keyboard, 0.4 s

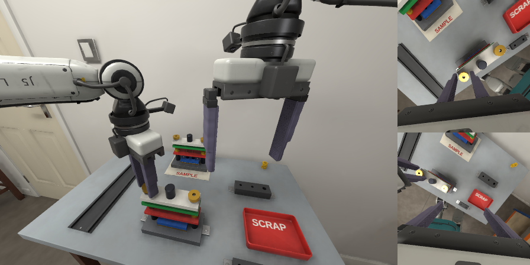R 89 158 205, 0 100 0, 98 0 22, 128. L -134 281 245, 0 100 0, 76 0 -65, 40. Base. Camera 433, 0 45 89, 100 0 0

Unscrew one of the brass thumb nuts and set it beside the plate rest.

L> e49
